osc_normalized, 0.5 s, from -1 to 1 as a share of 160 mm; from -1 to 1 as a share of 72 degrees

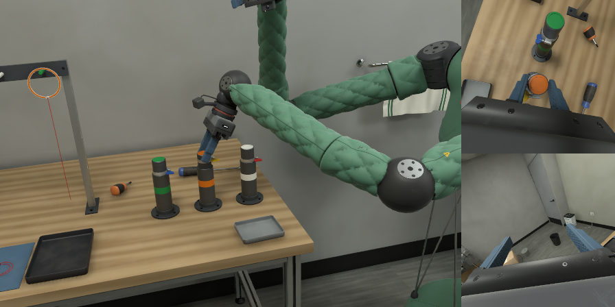R 774 -135 567, 56 83 -7, 80 -56 -19, 110. L 917 -226 160, 49 -4 -87, -8 -100 0, 40. Camera 1218 856 609, -31 -88 -37, -93 35 -6

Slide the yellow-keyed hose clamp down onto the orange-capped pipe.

[0.000, 0.000, 0.000, 0.000, 0.000, 0.000, -1.00, -0.001, 0.001, -0.106, 0.000, 0.000, 0.000, 0.35]
